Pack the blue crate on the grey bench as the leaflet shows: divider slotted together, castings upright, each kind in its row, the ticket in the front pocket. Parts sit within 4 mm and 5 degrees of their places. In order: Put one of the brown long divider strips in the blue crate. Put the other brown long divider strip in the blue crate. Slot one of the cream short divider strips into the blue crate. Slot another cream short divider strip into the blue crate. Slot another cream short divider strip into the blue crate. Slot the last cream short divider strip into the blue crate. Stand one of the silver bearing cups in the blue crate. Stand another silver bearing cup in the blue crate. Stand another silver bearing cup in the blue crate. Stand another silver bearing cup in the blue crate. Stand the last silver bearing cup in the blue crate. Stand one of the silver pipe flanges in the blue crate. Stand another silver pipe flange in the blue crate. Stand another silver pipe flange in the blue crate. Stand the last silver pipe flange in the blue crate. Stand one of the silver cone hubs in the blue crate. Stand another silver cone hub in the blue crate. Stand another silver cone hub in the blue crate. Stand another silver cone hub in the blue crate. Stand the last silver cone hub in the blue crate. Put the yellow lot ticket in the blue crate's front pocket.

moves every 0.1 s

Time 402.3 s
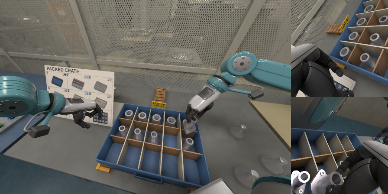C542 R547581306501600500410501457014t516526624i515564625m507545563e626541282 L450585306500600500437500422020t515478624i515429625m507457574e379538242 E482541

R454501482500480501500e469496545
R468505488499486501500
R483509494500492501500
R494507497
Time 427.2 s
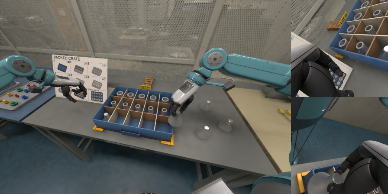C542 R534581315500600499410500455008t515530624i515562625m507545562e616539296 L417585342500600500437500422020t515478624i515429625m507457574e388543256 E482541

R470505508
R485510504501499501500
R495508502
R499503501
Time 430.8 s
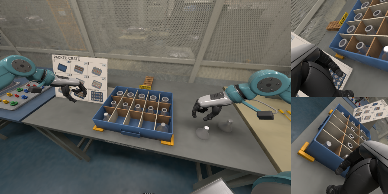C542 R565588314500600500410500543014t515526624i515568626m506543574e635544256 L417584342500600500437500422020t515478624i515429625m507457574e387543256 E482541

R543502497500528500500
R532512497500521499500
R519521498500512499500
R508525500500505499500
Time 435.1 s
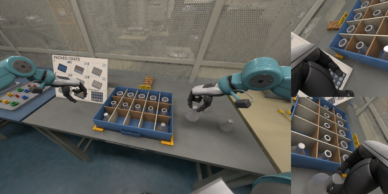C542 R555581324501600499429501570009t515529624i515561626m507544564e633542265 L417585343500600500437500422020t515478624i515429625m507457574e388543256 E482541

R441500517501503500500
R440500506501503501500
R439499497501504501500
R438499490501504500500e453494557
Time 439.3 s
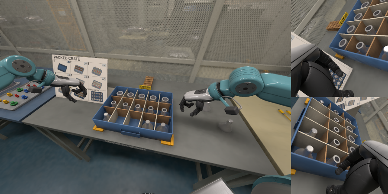C542 R555588322500600500420500560014t515526624i515568626m506544574e633542266 L417584342500600500437500422020t515478624i515429625m507457574e387543256 E482541

R565500501500491500500e509503453
R566500501500491499500e505503463
R566501501500492499500e502505472
R565501502500491499500e501505481
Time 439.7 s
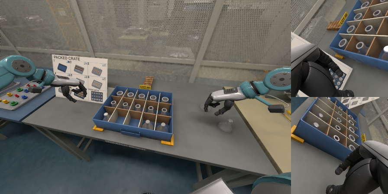C542 R580588322499600500414499551014t515526624i515568626m506544574e636544248 L417584342500600500437500422020t515478624i515429625m507457574e387543256 E482541

R565501502500491499500e500504492
R562502501500491499500
R550510501499493499500
R534520501499495498500
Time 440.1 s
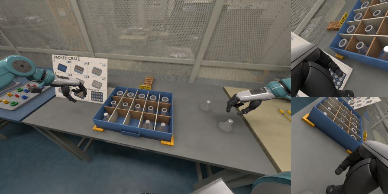C542 R609590323498600501408498539014t515526624i515568626m506544574e636545246 L417584342500600500437500422020t515478624i515429625m507457574e387543256 E482541

R517525501
R505525500
R501516500
hold
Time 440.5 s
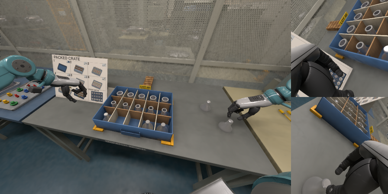C542 R614599323500600500407500537014t515526624i515568626m506544574e636545247 L417585342500600500437500422020t515478624i515429625m507457574e387543256 E482541

hold
hold
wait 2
R499500500
hold
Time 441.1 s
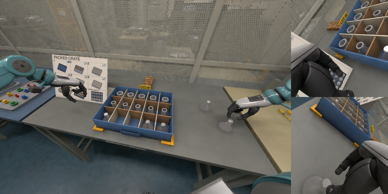C542 R613599323500600500407500537014t515526624i515568626m506544574e636545247 L417584342500600500437500422020t515478624i515429625m507457574e387543256 E482541

hold
hold
R500510500t500496500i500503499
R501520500
R501522500t500497500
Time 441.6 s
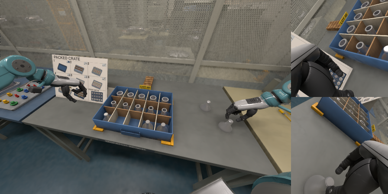C542 R613603323500600500407500537018t515524624i516570625m506544574e636545247 L417584342500600500437500422020t515478624i515429625m507457574e388543256 E482541

R500517500
R500509500
R500503500
R500500500500500501500
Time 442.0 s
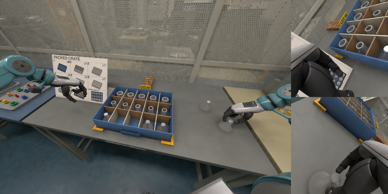C542 R614608323500600500407500537019t515523624i515571625m506544574e636546248 L417584342500600500437500422020t515478624i515429625m507457574e387543256 E482541

hold
R500500500
Rt500503500i500499500
Rt500505500i500497500
Rt500505500
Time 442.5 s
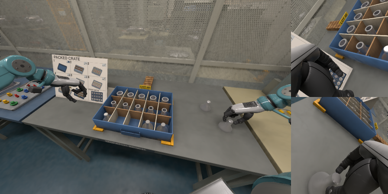C542 R614608323499600500407499537017t515525624i516570625m506544574e636546248 L417584342500600500437500422020t515478624i515429625m507457574e387543256 E482541

Rt500504500i500497500
Rt500504500i500497500
Rt500504500i500497500
Rt500499500i500497500
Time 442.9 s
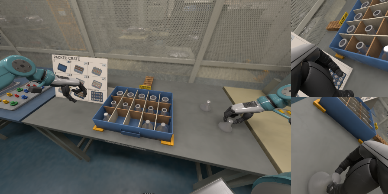C542 R614608323499600500407499537011t515529624i516567625m506544574e636546248 L417584342500600500437500422020t515478624i515429625m507457574e387543256 E482541

Ri500497500
Ri500496500
Rt500501500i499501500
Rt500506499i500497499m500500499
Rt501510498i501492498m500500497
R500497500t501513496i502488496
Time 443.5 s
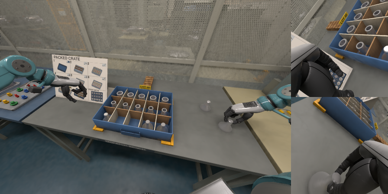C542 R614608323499600500407499537008t515531624i515564625m506544573e636546248 L417584342500600500437500422020t515478624i515429625m507457574e387543256 E482541

R500485500m500500497
R499470500t501512497i501489497m500500497e500501495
R499455500m500500497e500500496
R497448500m500500497e500498499
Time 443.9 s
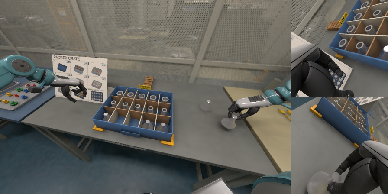C542 R613596323500600500407499537007t515531624i515563625m506544569e636546246 L417584342500600500437500422020t515478624i515429625m507457574e387542256 E482541

R486454500500501500500m500500497
R473466500500503500500
R457481501499505500500m500500497
R445493501499506500500
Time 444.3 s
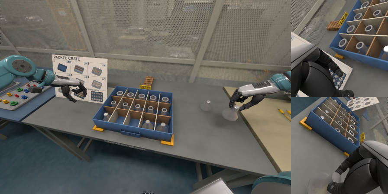C542 R602581323500600500409500541007t515532624i515564625m507544566e636544247 L417585342500600500437500422020t515478624i515429625m507457574e387543256 E482541

R439499500500506500500i502488496m500500497
R438499500501507501500e499500515
R438500501500507501500
R438500501500507501500
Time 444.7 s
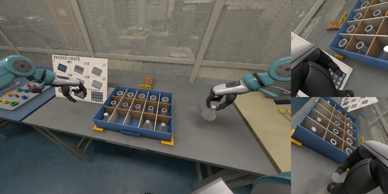C542 R576581323501600500413501550007t515531624i515563625m507544563e635543254 L417585342500600500437500422020t515478624i515429625m507457574e387543256 E482541

R437500501500507501500
R437500501500506501500
R438499501501506501500
R438499500501507500500
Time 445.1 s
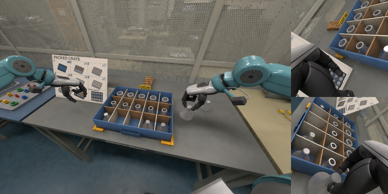C542 R549581324501600500419501558007t515531624i515563625m507544563e630541274 L417585342500600500437500422020t515478624i515429625m507457574e387543256 E482541

R438500500500507500500
R438500501500507501500e458495560
R438499501500507501500
R438499501501507500500
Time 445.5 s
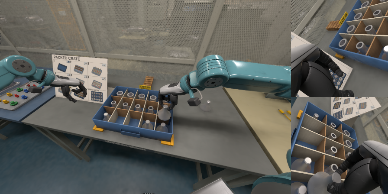C542 R526581324501600500424501565007t515531624i515563625m507544563e613539300 L417585342500600500437500422020t515478624i515429625m507457574e387543256 E482541

R438500500501507500500
R439500500500507501500
R445499501500507501500
R452500501501506500500e447495519
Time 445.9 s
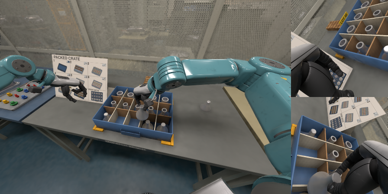C542 R499581324500600499431501573007t515531624i515563625m507544563e586538316 L417584342500600500437500422020t515478624i515429625m507457574e388542256 E482541

R468505500e463497510
R483509500500502501500
R494507500500501501500
hold
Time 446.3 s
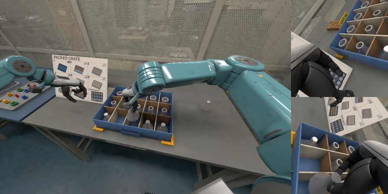C542 R487584324500600500435501576007t515531624i515563625m507544563e575539319 L417585342500600500437500422020t515478624i515429625m507457574e387543256 E482541

hold
hold
R501515502
R501531503
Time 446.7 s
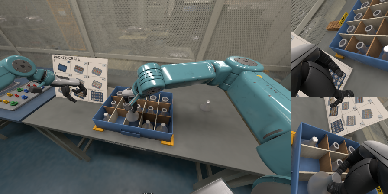C542 R487587324500600500435500576007t515531624i515563625m507544563e575540320 L417585342500600500437500422020t515478624i515429625m507457574e388543256 E482541

R501539502500500501500
R501539501
R501534500e500517499
R500525499
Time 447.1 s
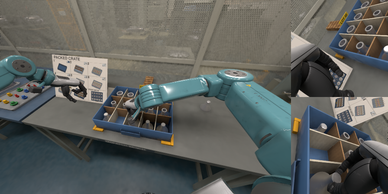C542 R487603325500600500435500576007t515531624i515563625m507544563e576550319 L417584342500600500437500422020t515478624i515429625m507457574e387542256 E482541

R499513499
hold
hold
hold
Rt500509497i501492498m500501500
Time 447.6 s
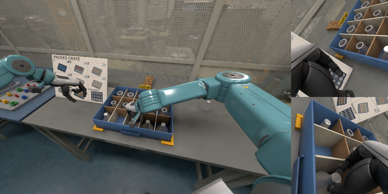C542 R487606325499600500435500576009t515530624i515564625m507545563e576551319 L417584342500600500437500422020t515478624i515429625m507457574e387542256 E482541

Rt500503499i500497499
Rt500499500i500501500m500499500
Rt500499500i500501500m500499500
Rt500498500i500502500
R500497501
R500484501
R501470501t500498500m500500502
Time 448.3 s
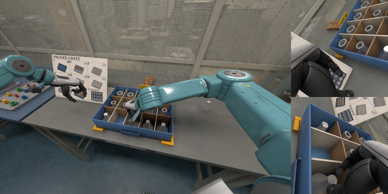C542 R487601325499600500435499576012t515528624i515566625m507544563e576550319 L417584342500600500437500422020t515478624i515429625m507457574e387542255 E482541

R507462501500501499500m500500505
R517462504500502499500m500500506
R534473510500503500500i500501500e534483490
R549487515500504500500e550490482
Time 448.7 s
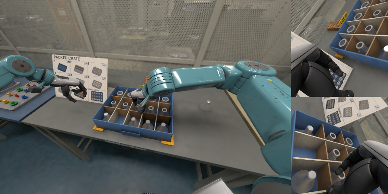C542 R495589327500600501437500578013t515527624i515567625m507543569e584542317 L417584342500600500437500422020t515478624i515429625m507457574e388542256 E482541

R558496517500506500500m500500502e556497475
R561500517499506500500m500500502e556500469
R561501518499506500500m500500502
R561500518500506499500m500500502
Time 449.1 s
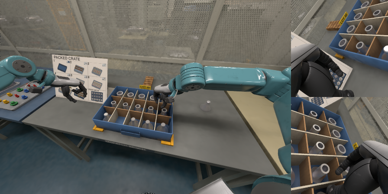C542 R524588336499600500445500584014t515527624i515567625m507543571e608542304 L417585342500600500437500422020t515478624i515429625m507457574e388543256 E482541

R562499518500506499500m499500502
R562499518500506500500m499500502
R561500518500506500500m500500502
R561500518500506499500
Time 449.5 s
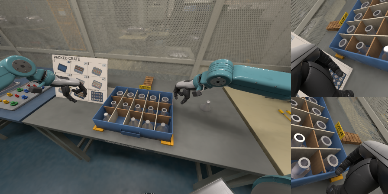C542 R551588343500600500452500588014t515527624i515568625m506543573e624542286 L417585342500600500437500422020t515478624i515429625m507457574e387543256 E482541

R561500518500506499500
R562500518500506500500
R562500518500507500500
R562499518500507499500
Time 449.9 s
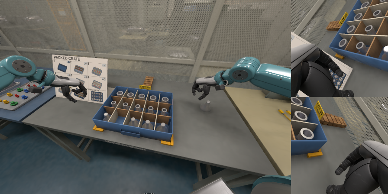C542 R578588351500600500461500592014t515527624i515568625m507543574e631542272 L417585342500600500437500422020t515478624i515429625m507457574e387543256 E482541

R561499518500506499500e506501485
R559502517500505500500e504502490
R546511514500504500500e503502494
R531519509501504499500e502501498
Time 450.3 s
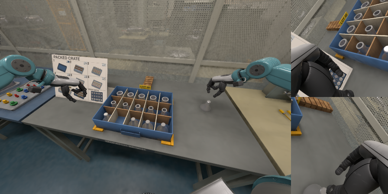C542 R600590358500600500468500595014t515527624i515568625m507543574e633542267 L417584342500600500437500422020t515478624i515429625m507457574e387542256 E482541

R516524505e500501500
R505524502e500501501
R500516500e501501501
Re501501500
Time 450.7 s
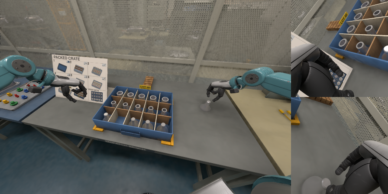C542 R603599358501600500469500595014t515527624i515568625m507543574e633542267 L417584342500600500437500422020t515478624i515429625m507457574e387542256 E482541

R499500500500500500500
hold
R500502500t500496500i500503500
R500511500
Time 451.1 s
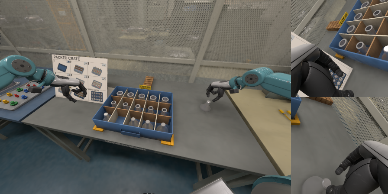C542 R603599358500600500469500595016t515525624i515569625m507543574e633542268 L417584342500600500437500422020t515478624i515429625m507457574e387542256 E482541

R500520500
R499521500
R499517500500500501500
R500510500
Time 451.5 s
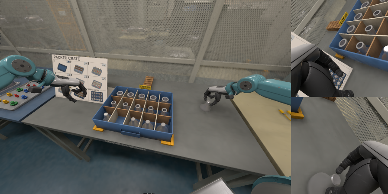C542 R602607358500600500469500595019t515523624i515570625m507543574e632543269 L417584342500600500437500422020t515478624i515429625m507457574e387542256 E482541

hold
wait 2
Rt501506500i500496500
hold
Ri500496500
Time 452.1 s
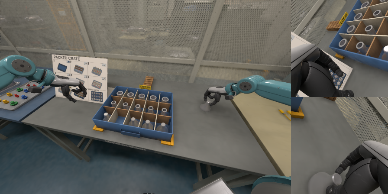C542 R602608358500600500469500595014t515527624i515568625m507543574e632543269 L417584342500600500437500422020t515478624i515429625m507457574e387542256 E482541

Rt500504500i500496500
Rt500504500i500496500
Rt500499500i500496500
Rt500500499i499500500
Rt500505499i500496499
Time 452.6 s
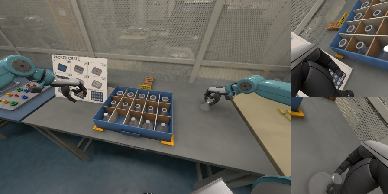C542 R602608358500600500469500595010t515528624i515564625m507543574e632543269 L417584342500600500437500422020t515478624i515429625m507457574e387542256 E482541

Rt501511497i502491497m500500497
Rt501514496i502488496
R499492500m500500497
R499478500t501512497m500500497
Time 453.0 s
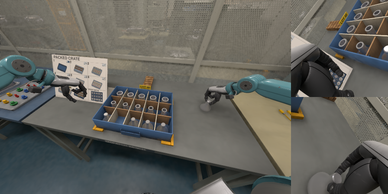C542 R602606358500600500469500595007t515531624i515563625m507543571e632543269 L417584342500600500437500422020t515478624i515429625m507457574e387542255 E482541

R500462500m500500497
R499450500m500500497
R492450498m500500497
R481458496
